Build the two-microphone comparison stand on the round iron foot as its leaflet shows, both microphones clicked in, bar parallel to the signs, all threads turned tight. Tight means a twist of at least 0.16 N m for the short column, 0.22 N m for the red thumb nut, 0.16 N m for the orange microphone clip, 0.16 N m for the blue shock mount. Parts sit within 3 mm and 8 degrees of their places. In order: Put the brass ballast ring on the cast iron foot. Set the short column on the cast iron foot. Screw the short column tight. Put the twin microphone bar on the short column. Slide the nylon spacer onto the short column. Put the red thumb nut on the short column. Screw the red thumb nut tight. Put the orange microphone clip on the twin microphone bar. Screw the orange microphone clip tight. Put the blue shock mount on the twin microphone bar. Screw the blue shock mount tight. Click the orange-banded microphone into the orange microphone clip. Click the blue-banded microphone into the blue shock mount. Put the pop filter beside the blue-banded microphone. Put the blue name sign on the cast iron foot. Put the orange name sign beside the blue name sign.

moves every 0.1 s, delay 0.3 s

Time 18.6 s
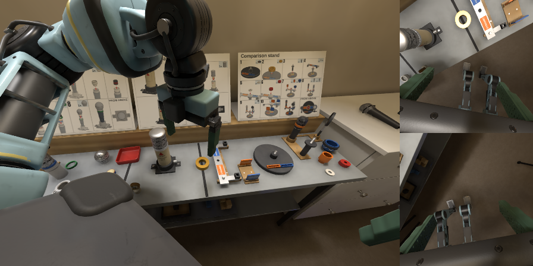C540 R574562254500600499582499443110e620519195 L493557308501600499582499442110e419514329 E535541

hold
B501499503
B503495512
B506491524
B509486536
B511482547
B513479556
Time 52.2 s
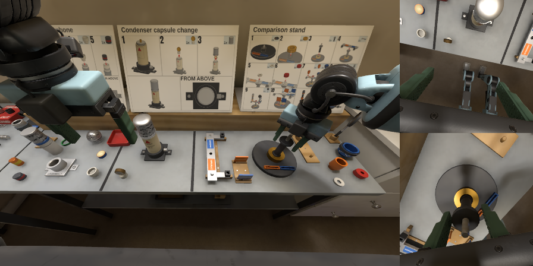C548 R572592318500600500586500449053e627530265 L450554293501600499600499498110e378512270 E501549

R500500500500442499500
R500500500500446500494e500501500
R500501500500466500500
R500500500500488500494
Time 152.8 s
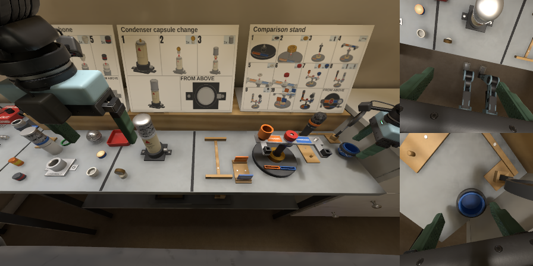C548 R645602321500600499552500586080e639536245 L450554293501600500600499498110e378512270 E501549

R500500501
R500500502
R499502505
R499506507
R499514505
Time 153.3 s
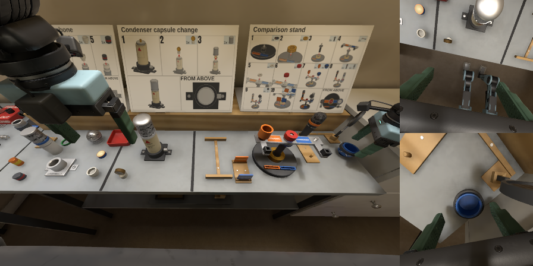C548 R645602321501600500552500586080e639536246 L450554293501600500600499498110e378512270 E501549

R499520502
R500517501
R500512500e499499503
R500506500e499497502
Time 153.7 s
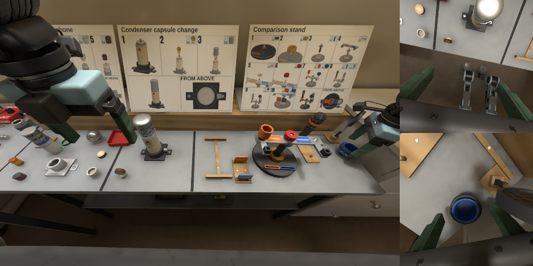C548 R645606323501600500552500586080e638537249 L451554293501600499600499498110e378512270 E501549

hold
hold
hold
R500499500500500501460
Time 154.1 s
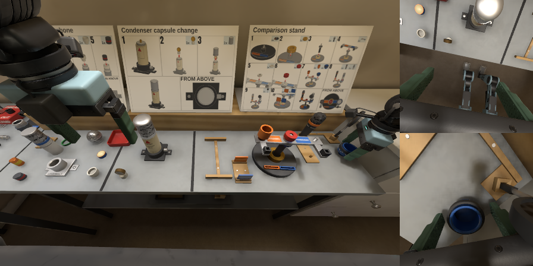C548 R645611324501600500552500586080e637537250 L451554293501600500600499498110e378512270 E501549

R500500500500500501460
R500500500500500500460
R500500500500500500460
R500500500500500500490
R500500500500500500490
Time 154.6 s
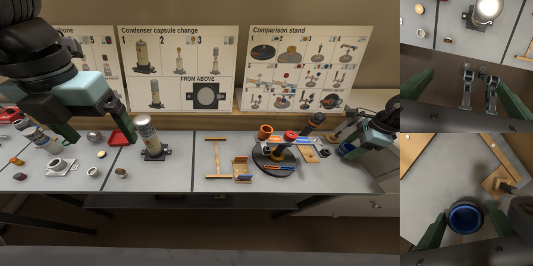C548 R645611324500600500552500586063e637537250 L450554293501600499600499498110e378512270 E501549

R500496500500500500490
R500490500
R499480497500498500500
R498468493500495500500
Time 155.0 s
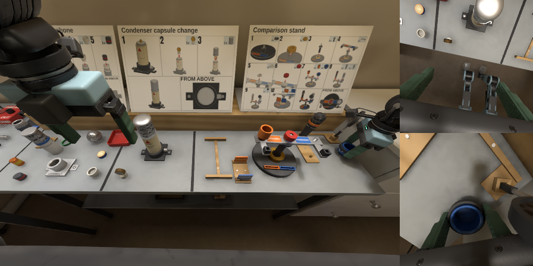C548 R645610324500600500552500586057e637537249 L450554293501600499600499498110e378512270 E501549

R495459482500485499500
R490455468500471499500
R487454462500461500500
R485456467499455500500
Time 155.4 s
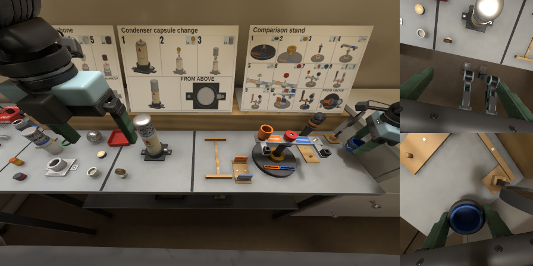C548 R643598320500600500542500591057e640534243 L450554293501600499600499498110e378512270 E501549

R484460478499451499500
R483468492499449499500
R483480502499450500500
R483491505499450500500e497493507
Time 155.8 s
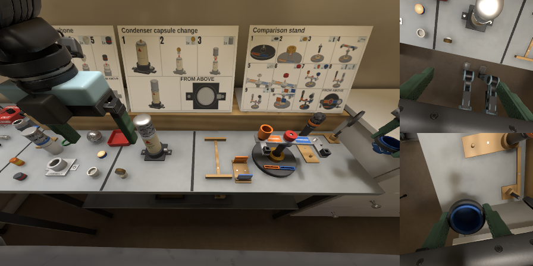C548 R637578307501600501477499597057e643535231 L450554293501600499600499498110e377512270 E501549

R483497505500450499500e498494506
R483498505500450499500e498496506
R484500505500450500500e498496506
R484501505500451500500
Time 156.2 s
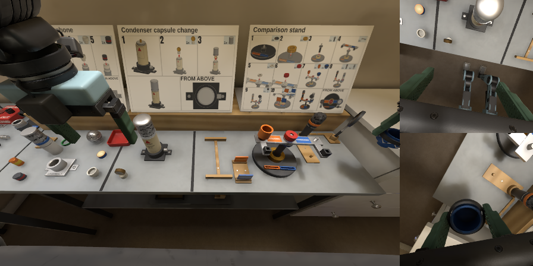C548 R630572308501600500416500554057e642532234 L450554293501600499600499498110e378512270 E501549

R484500505500451500500
R483500505500451500500
R483500505500450500500
R484500504500450500500e497495507
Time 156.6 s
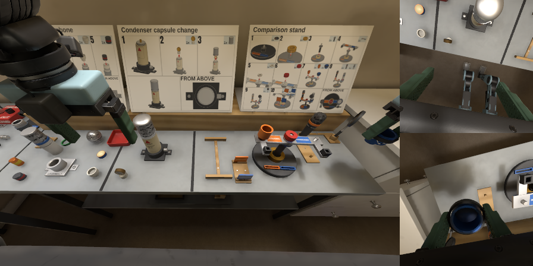C548 R623573310501600500402501482057e641530237 L450554293501600500600499498110e378512270 E501549

R484500504500451500500
R484499505500451500500
R484500505500451500500
R483500505500450500500
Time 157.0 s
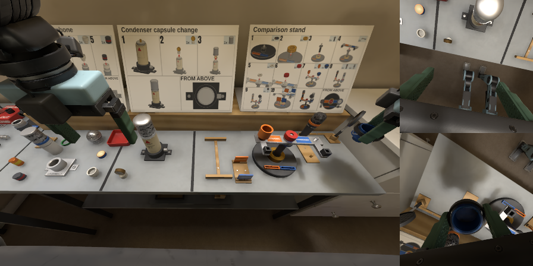C548 R615572312500600500442500419057e640529241 L450554293501600499600499498110e378512270 E501549

R484500504500451500500e496494508
R484500504500451500500
R484499505500450500500
R484500505500450500500
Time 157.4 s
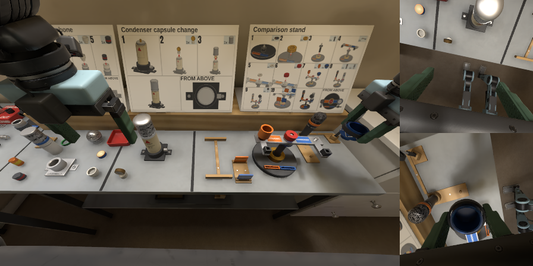C548 R609572314500600499504499400057e639529244 L450554293501600500600499498110e378512270 E501549

R484500505500450500500
R483500504500451500500e494496511
R484500504500452500500e494494510
R485500504501454500500
